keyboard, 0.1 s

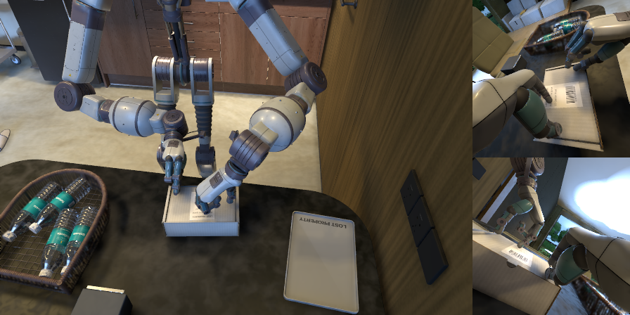R -195 812 691, 1 70 -71, 1 -71 -70, 0, tips 22 46 152, 24 75 155, 9 55 93. L -61 811 623, 8 99 14, 89 -13 43, 37, tips 21 -15 153, 23 -90 154, 8 -54 93. Base. Camera 910, 0 70 72, 100 0 0

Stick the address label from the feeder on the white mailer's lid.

R> r2 z29 thumb 0 -2 0 index 0 1 0 L> a10 r1 s1 z7 index 0 -2 0
